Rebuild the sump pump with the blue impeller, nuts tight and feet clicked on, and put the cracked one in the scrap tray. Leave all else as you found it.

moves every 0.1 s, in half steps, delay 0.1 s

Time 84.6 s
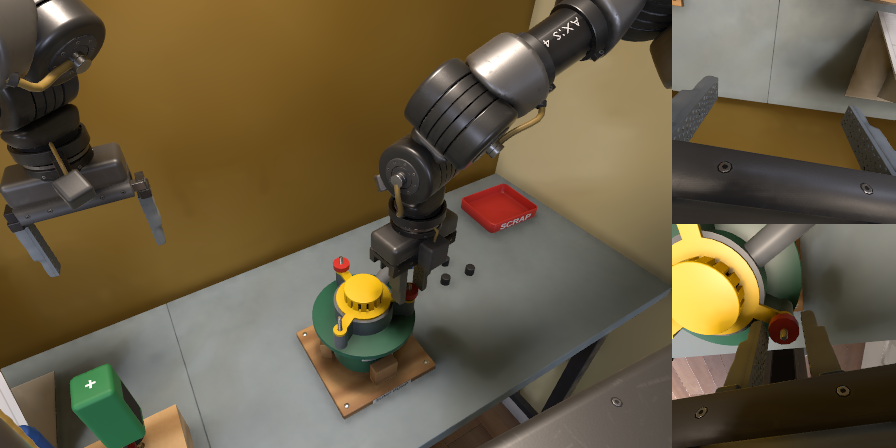C540 R521621352500600500587500550031e576523367 L427589344500600500409500459110e432516281

R501500498500628500500e500514512
R500500500501628498500
R500500500501628498500
R500500500500628500500e499516511
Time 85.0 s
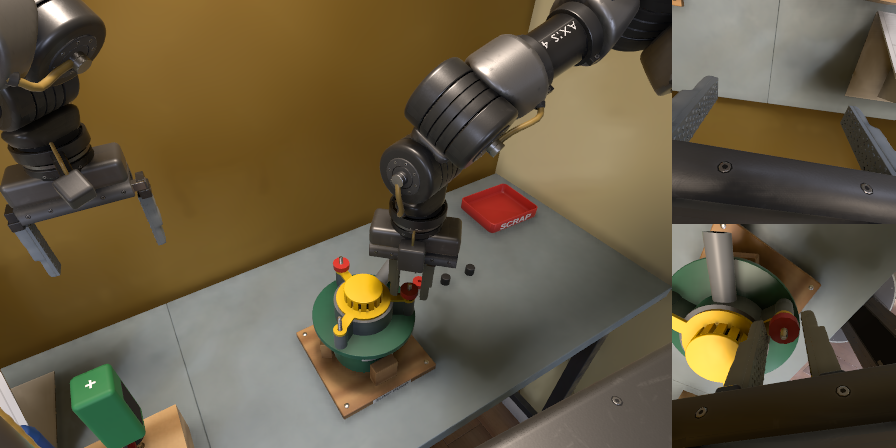C540 R521621352500600500594500465031e576527369 L427589344500600500409500459110e432516281

R500500500500628500500
R500500500500626500500
R500500500500628500500
R500500500500628500500e501514507
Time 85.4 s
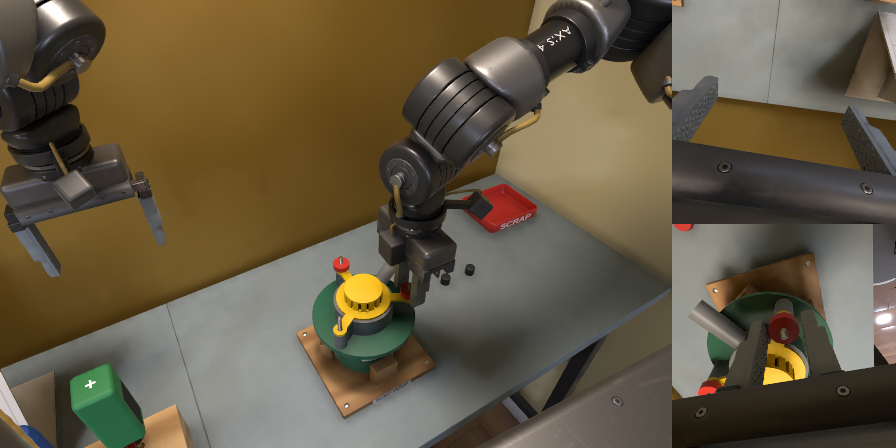C540 R521621352500600500534500406031e576530372 L427589344500600500409500459110e432516281

R500500500500620500500
R500498500501578498500
R501498498500536500500
hold
